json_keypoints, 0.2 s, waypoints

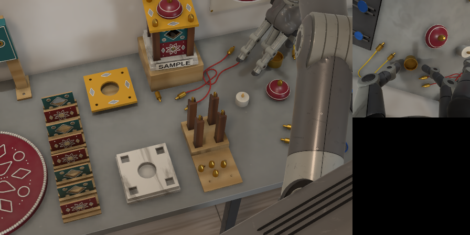R 612 -403 889, -1 3 -100, -15 99 3, 53, tips 0 -39 176, 30 125 157, 0 37 178, -30 125 157. Base. Camera -82 334 1931, 50 -29 -82, -49 -87 1
{"arm": {"points": [613.4, -406.9, 1008.5, 618.0, -439.1, 887.3, 606.8, -366.7, 889.8], "thumb": [0.0, -39.4, 175.6], "index": [30.3, 124.6, 156.8], "middle": [0.0, 37.1, 177.7], "ring": [-30.3, 124.5, 156.8]}, "base": [0.0, 0.0, 0.000]}

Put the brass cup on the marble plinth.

{"arm": {"points": [613.1, -406.5, 1008.9, 618.0, -439.8, 887.9, 606.8, -366.6, 889.9], "thumb": [0.0, -39.9, 175.6], "index": [30.3, 125.5, 156.8], "middle": [0.0, 37.6, 177.8], "ring": [-30.3, 125.5, 156.8]}}
